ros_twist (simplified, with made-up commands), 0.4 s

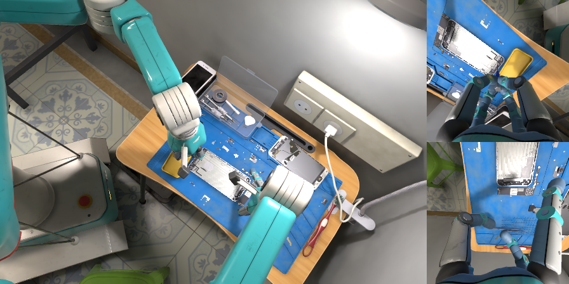R 640 -271 80, 0 0 -100, 99 -14 0, 16, tips 0 -15 111, 93 0 111, 0 14 111, -95 0 110. L 527 -88 94, 8 -5 -99, -88 -47 -5, 3, tips 0 8 122, 8 0 123, 0 -8 123, -9 0 123. Base. Camera 474 -329 785, 15 33 -93, 95 -30 5

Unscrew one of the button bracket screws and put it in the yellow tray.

right_twist: {linear: {x: 0.000, y: 0.000, z: 0.000}, angular: {x: 0.00, y: 0.00, z: 0.00}}
right_gripper: {position: 0.016}
right_thumb: {thumb_x: 0.000, thumb_y: 0.000, thumb_z: 0.000}
right_index: {index_x: 0.000, index_y: 0.000, index_z: 0.000}
right_middle: {middle_x: 0.000, middle_y: 0.000, middle_z: 0.000}
right_ring: {ring_x: 0.000, ring_y: 0.000, ring_z: 0.000}
left_twist: {linear: {x: -0.009, y: -0.002, z: -0.001}, angular: {x: -0.19, y: 0.14, z: 2.21}}
left_gripper: {position: 0.000}
left_thumb: {thumb_x: 0.000, thumb_y: 0.000, thumb_z: 0.000}
left_index: {index_x: 0.000, index_y: 0.000, index_z: 0.000}
left_middle: {middle_x: 0.000, middle_y: 0.000, middle_z: 0.000}
left_ring: {ring_x: 0.000, ring_y: 0.000, ring_z: 0.000}
cmd_vel: {linear: {x: 0.000, y: 0.000}, angular: {z: 0.000}}
